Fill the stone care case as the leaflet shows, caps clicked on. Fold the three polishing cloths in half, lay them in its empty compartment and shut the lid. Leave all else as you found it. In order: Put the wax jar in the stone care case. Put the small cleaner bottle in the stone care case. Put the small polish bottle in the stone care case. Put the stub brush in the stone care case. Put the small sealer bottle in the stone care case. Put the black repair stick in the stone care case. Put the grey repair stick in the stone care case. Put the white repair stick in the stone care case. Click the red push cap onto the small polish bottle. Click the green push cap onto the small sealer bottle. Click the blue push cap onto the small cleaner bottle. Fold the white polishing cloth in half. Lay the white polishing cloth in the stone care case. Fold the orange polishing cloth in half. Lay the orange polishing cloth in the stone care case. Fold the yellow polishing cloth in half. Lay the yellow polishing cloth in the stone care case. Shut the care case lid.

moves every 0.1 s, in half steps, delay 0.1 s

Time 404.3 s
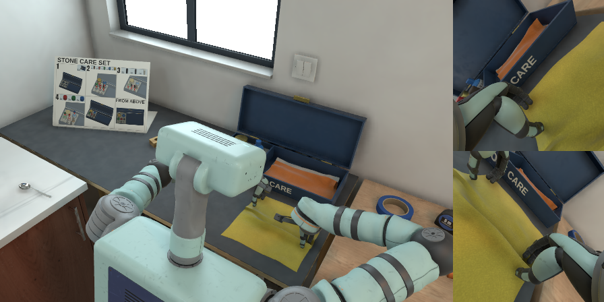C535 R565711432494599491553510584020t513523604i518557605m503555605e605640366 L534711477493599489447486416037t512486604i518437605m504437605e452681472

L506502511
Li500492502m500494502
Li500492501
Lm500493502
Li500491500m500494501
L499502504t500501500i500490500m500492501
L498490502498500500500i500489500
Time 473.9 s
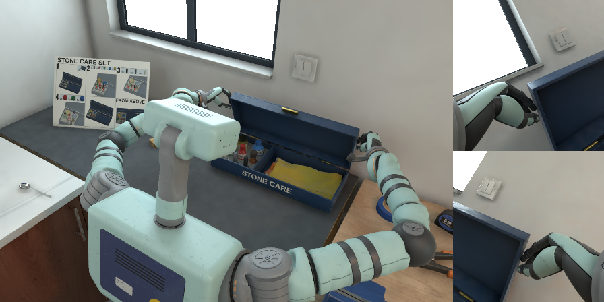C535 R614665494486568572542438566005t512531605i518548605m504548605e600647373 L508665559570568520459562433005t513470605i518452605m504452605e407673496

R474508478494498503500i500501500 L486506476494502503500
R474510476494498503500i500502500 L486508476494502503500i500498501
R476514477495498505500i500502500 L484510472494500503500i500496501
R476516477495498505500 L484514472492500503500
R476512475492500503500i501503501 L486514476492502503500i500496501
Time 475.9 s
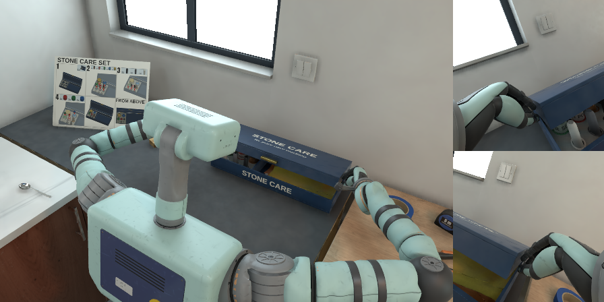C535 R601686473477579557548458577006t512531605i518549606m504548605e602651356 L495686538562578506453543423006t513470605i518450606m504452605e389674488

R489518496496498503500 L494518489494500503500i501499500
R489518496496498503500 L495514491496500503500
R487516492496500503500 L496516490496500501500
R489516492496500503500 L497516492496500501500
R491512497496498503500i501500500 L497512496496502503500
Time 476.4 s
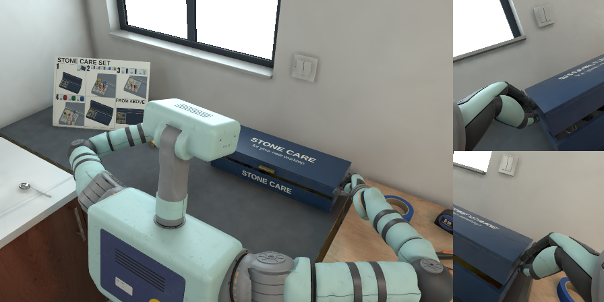C535 R600692471475580554549462578006t512531605i518550606m504548605e602653356 L494691536560580502452538421006t513470605i518450606m504452605e388676487

R492510499 L499510496496502503500
R492512499498498502500i501500499 L499510496
R489512496496500503500 L497514494498500500500i500501500
R490512498 L499512496i500501500
R494508501498498500500i500498500 L499506496498500502500
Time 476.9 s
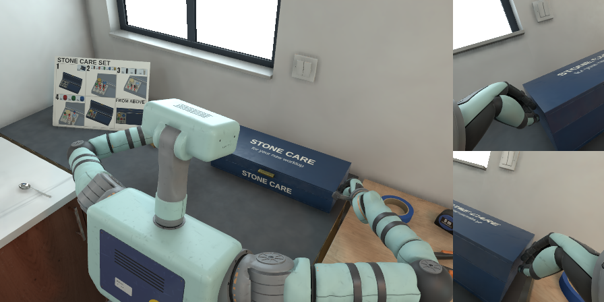C535 R599695470474581552550465579006t512531605i518550605m504548605e602653356 L493695536559581500451536420006t513470605i518451606m504452605e388676487

R494506503 L497504496
R494504501i500499500 L499504496498500500500
hold
L500500498i500501499
L500500498
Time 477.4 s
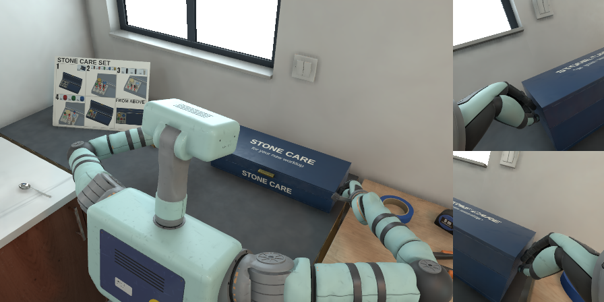C535 R599697470474581552549465580005t512531605i518548605m504548605e602654357 L493696535558581499451534420006t513470605i518451606m504452605e388677487

hold
Ri500501500
Rt500497500i500503501m500502500 L498498500t500503500i500497500m500497500
R503496493i500504501m500503500 L489494506i500496500
R514492486498500500500m500502500 L478488512i500497501
R523482480498502498500t501493500i500507500m500507500 L470482515500500502500t500507500i500493501m500493500
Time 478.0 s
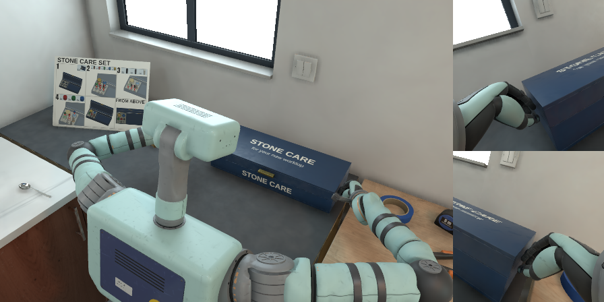C535 R600697470473581551549466580010t512528605i518551606m504550605e602652356 L492696536558581499451534420010t512472605i518449605m504449605e387675486

R525472478495502497500t501498500i500501500m500502500 L470474513503500506500t500503500i500498500m500497500
R513464482491502491500t500494500i500505500m500506500 L481464505504496514500t500507500i500493500m500493500
R500456488486504486500t500499500i500501500m500501500 L491456495505494519500t500501500i500499500m500499500
R495454491483506484500t500493500i500506500m500506500 L495452491507494521500t500506500i500494500m500494500
R493454493484506486500t500499500i500501500m500501500 L495452491507494521500t500502500i500499500m500499500
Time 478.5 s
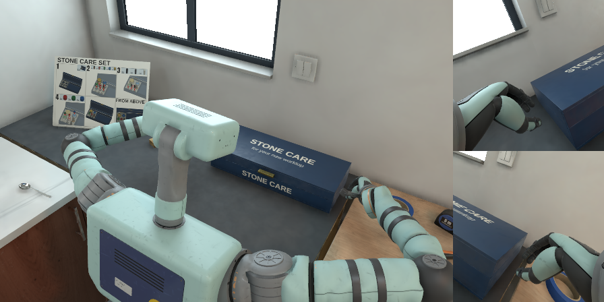C535 R604688465481587545549469581020t513523605i518556606m503556605e600644354 L486688538549587503450531419022t512478605i518443605m504443605e386666487

R491452493484506486500t500494500i500506500m500506500 L495452491505494519500t500507500i500493500m500493500
R491452493483506484500t500499500i500501500m500501500 L496452490505494519500t500502500i500499500m500499500
R493452493485506484500t500494500i500506500m500506500 L496452488507496521500t500506500i500494500m500494500
R493452493486506486500t500499500i500500499m500501500 L496452488507496521500t500501500i500499500m500499500
R493454493484506486500t500494500i500506500m500506500 L496452490507494519500t500507500i500494500m500494500
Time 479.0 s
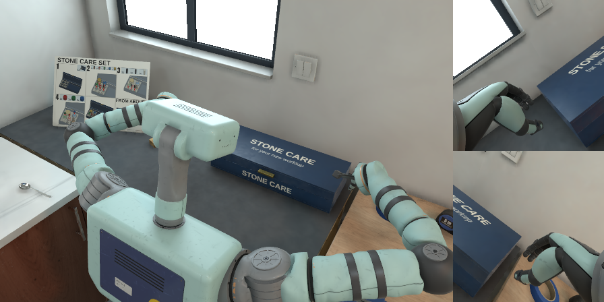C535 R603676463496595532550474583032t513518605i518562606m503562606e599637356 L484676536530595511448526418034t512484605i518437605m503437605e390657490

R493454493484506486500t500499500i500501500m500501500 L496454490505494519500t501501500i500499500m500499500
R493458493486504486500t500494500i500506500m500506500 L498458490505496519500t501507500i500494500m500494500
R493466495488504490500t500499500i500501500m500501500 L499466492504496516500t500501500i500499500m500499500
R495474497493504493500t500494500i500506500m500506500 L497476494504496510500t500507500i500494500m500494500
R497482496495502495500t500489500i500510500m500510500 L497482494503498508500t500510500i500490500m500490500
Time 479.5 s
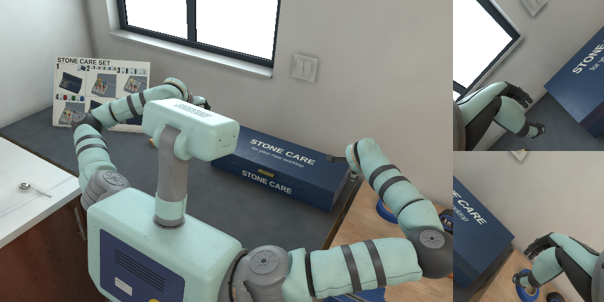C535 R602666462508598519551479583041t512513605i518566606m503566606e597632360 L483665535514598517448521417044t513489605i518432606m503432605e396651492

R497490496497500496500t500485500i500514500m500514500 L497488496t500513500i500487500m500487500
L500494498
hold
hold
hold
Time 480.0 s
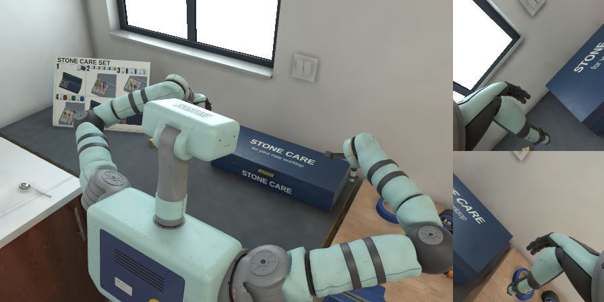C535 R602665461511598518551479584070t512498605i518580606m503581606e597631360 L483664534511598518448521417071t513503605i518419606m503419605e397651493

hold
R500496498
R502496500
R500496500 L500498500
hold
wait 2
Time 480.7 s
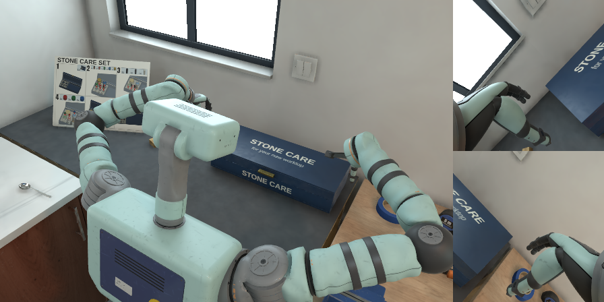C535 R602664462511598518551479584070t512498605i518580606m503581606e597631360 L483664535511598518448521417071t513503605i518419606m503419605e397651493

hold
hold
hold
hold
hold
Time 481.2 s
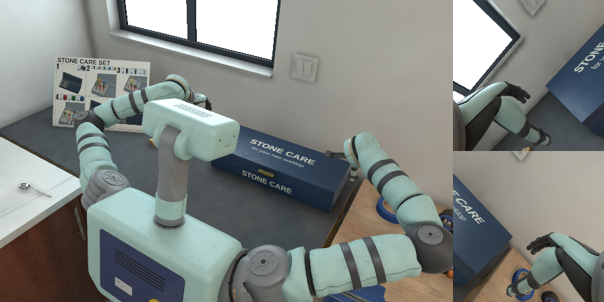C535 R602664462511598518551479584070t512498605i518580606m503581606e597631360 L483664535511598518448521417071t513503605i518419606m503419605e397651493

hold
